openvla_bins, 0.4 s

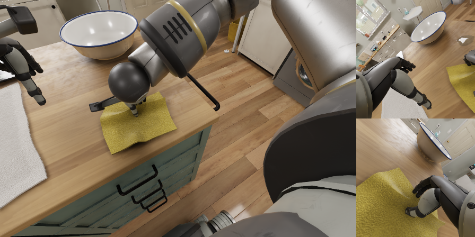R -136 -35 487, -1 58 82, -35 -77 54, 36, tips 12 12 105, 18 63 105, 3 59 105, -10 52 102, -23 48 92. L -271 -68 305, 0 58 82, 52 69 -49, 81, tips 13 10 103, 18 -89 104, 3 -90 105, -11 -90 102, -24 -88 86. Camera 1251, 0 -58 -81

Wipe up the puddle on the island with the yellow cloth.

128 128 128 128 128 128 44 127 132 128 128 124 128 128 125 128 128 123 128 128 123 128 128 128 128 128 128 128 255 128 128 128 128 128 128 128 128 128 128 128 128 128 128 128
